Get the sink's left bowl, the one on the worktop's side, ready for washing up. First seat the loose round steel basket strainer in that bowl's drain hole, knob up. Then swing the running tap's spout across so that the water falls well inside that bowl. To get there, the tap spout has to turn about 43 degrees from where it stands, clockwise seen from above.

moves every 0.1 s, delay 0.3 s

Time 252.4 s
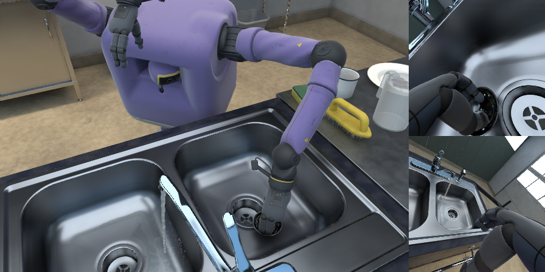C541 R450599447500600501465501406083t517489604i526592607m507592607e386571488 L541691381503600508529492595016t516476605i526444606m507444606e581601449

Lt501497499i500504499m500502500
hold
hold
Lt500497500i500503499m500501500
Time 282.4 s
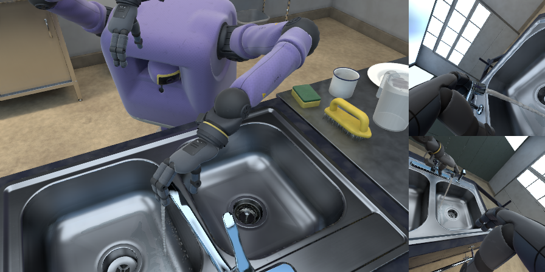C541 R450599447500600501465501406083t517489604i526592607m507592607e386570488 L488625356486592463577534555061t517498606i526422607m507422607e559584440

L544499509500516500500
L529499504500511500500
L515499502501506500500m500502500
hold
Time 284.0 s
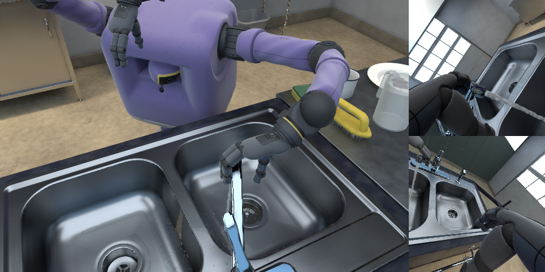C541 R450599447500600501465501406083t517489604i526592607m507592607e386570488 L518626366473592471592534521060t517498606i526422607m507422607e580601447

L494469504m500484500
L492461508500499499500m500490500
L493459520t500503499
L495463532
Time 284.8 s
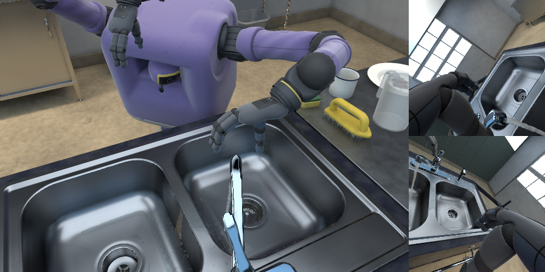C541 R450598447500600501465501406083t517489604i526592607m507592607e386570488 L515607374474592471592533522083t517511604i526408607m507408607e581595451

L499495511
hold
hold
hold
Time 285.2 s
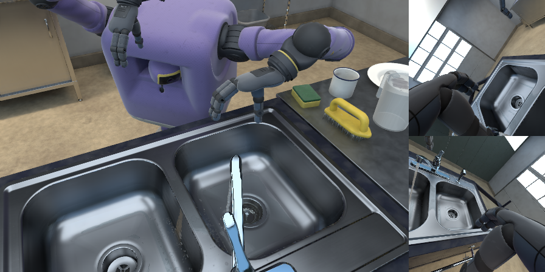C541 R450598447500600501465501406083t517489604i526592607m507592607e386570488 L515600387474592471592533522083t517511604i526408607m507408607e587595457

hold
hold
hold
hold
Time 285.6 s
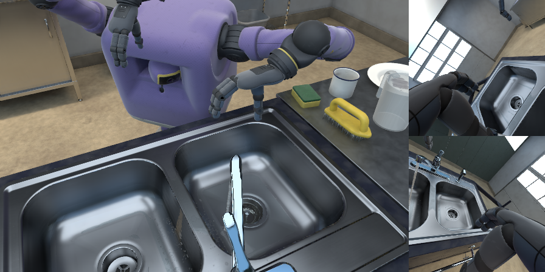C541 R450599447500600501465501406083t517489604i526592607m507592607e386570488 L515600388474592471592533522083t517511604i526408607m507408607e587595457

hold
hold
hold
hold
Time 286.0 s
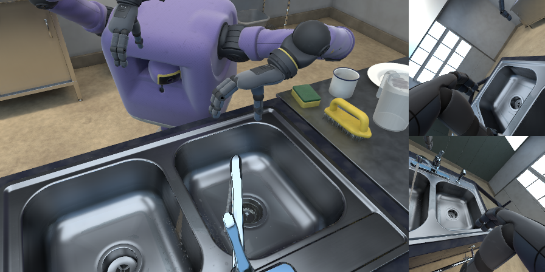C541 R450599447500600501465501406083t517489604i526592607m507592607e386570488 L515600388474592471592533522083t517511604i526408607m507408607e587595457

hold
hold
hold
hold
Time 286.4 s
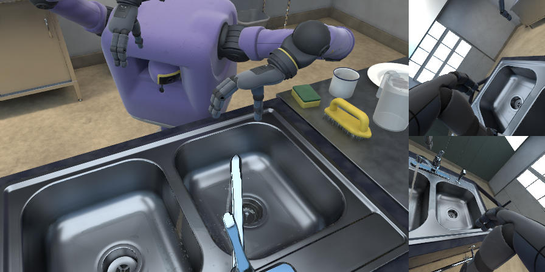C541 R450598447500600501465501406083t517489604i526592607m507592607e386570488 L515600388474592471592533522083t517511604i526408607m507408607e587595457

hold
hold
hold
hold
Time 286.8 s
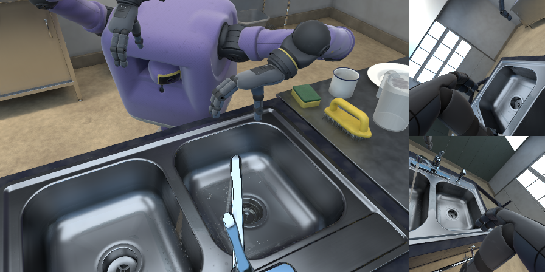C541 R450599447500600501465501406083t517489604i526592607m507592607e386570488 L515600388474592471592533522083t517511604i526408607m507408607e587595457

hold
hold
hold
hold
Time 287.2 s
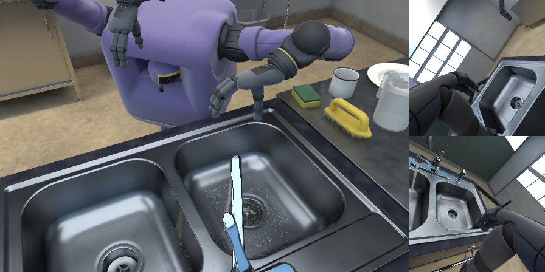C541 R450599447500600501465501406083t517489604i526592607m507592607e386570488 L515600388474592471592533522083t517511604i526408607m507408607e587595457

hold
hold
hold
hold
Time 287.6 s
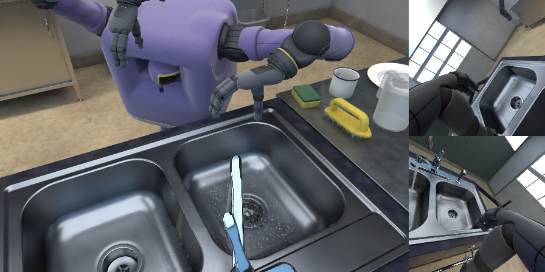C541 R450599447500600501465501406083t517489604i526592607m507592607e386570488 L515600388474592471592533522083t517511604i526408607m507408607e587595457

hold
hold
hold
hold
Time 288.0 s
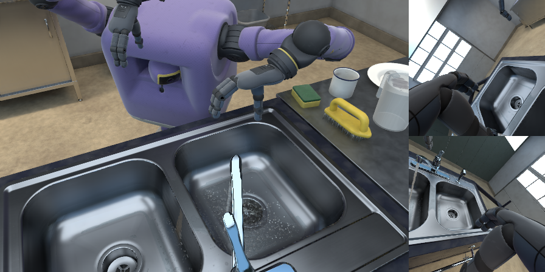C541 R450599447500600501465501406083t517489604i526592607m507592607e386570488 L515600388474592471592533522083t517511604i526408607m507408607e587595457

hold
hold
hold
hold
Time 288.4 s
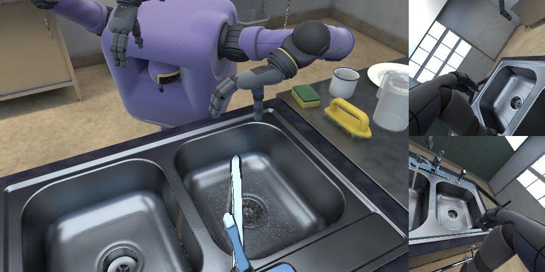C541 R450599447500600501465501406083t517489604i526592607m507592607e386570488 L515600388474592471592533522083t517511604i526408607m507408607e587595457

hold
hold
hold
hold
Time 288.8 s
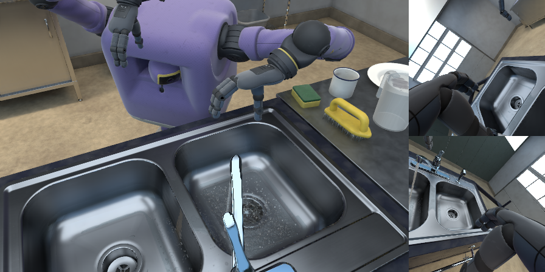C541 R450599447500600501465501406083t517489604i526592607m507592607e386570488 L515600388474592471592533522083t517511604i526408607m507408607e587595457

hold
hold
hold
hold
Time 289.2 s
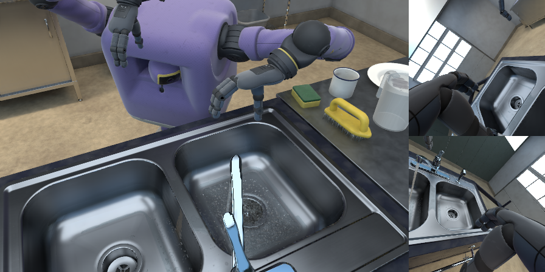C541 R450599447500600501465501406083t517489604i526592607m507592607e386570488 L515600388474592471592533522083t517511604i526408607m507408607e587595457

hold
hold
hold
hold
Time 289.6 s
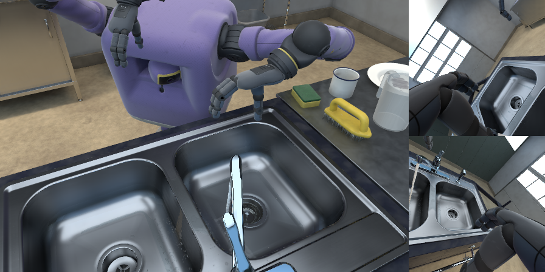C541 R450599447500600501465501406083t517489604i526592607m507592607e386570488 L515600388474592471592533522083t517511604i526408607m507408607e587595457

hold
hold
hold
hold
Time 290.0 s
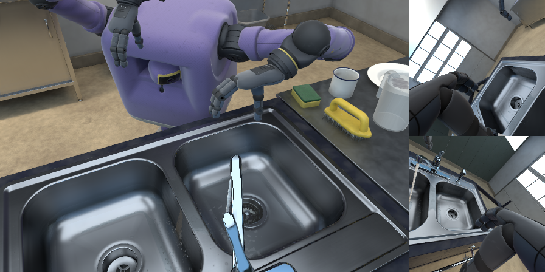C541 R450599447500600501465501406083t517489604i526592607m507592607e386570488 L515600388474592471592533522083t517511604i526408607m507408607e587595457

hold
hold
hold
hold
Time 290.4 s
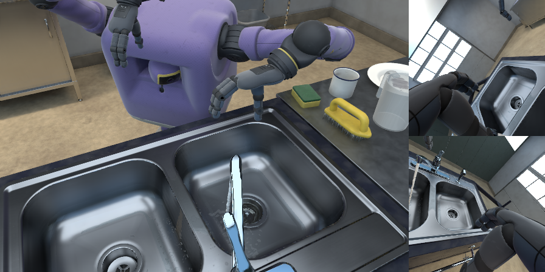C541 R450599447500600501465501406083t517489604i526592607m507592607e386570488 L515600388474592471592533522083t517511604i526408607m507408607e587595457

hold
hold
hold
hold
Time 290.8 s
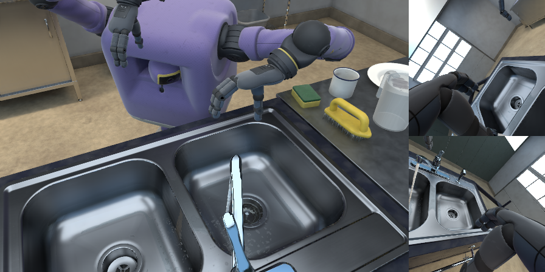C541 R450599447500600501465501406083t517489604i526592607m507592607e386570488 L515600388474592471592533522083t517511604i526408607m507408607e587595457

done
